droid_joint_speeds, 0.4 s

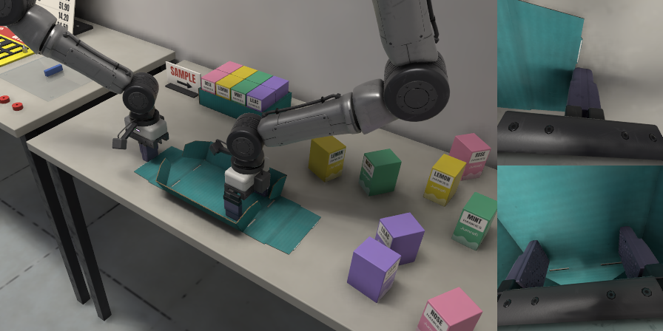R joints 15 25 -116 95 3 -66 21, 10 -101 14, 0 0 -100, 100 1 0, 88. L joints -35 29 -42 98 -7 -54 54, 7 199 12, 0 0 -100, -1 100 0, 0. Torso joints 632. Base. Camera -612 -553 715, 64 46 -62, 59 -81 1

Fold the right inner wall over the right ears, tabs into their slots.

[0.00, 0.00, 0.00, 0.00, 0.00, 0.00, 0.00, 0.06, -0.05, 0.03, 0.01, 0.15, -0.01, -0.10, 0.00, 1.00, 0.000, 0.000, 0.000, 0.000]
